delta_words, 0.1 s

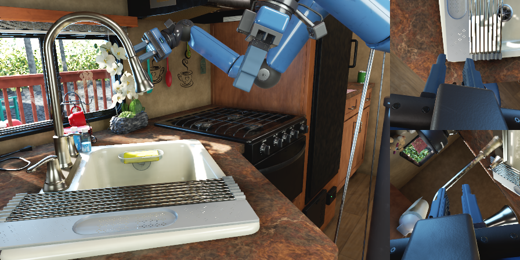R -200 20 1027, -75 38 -54, 53 84 -15, 23. L 84 59 562, -39 92 -3, 7 6 100, 28. Camera 339, -1 25 97, 100 2 0

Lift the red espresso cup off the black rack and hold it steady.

R left 38 down 3 away 24 tipnear 5 cw 8 tipright 1 L left 5 up 4 away 9 tipnear 1 cw 4 tipleft 2
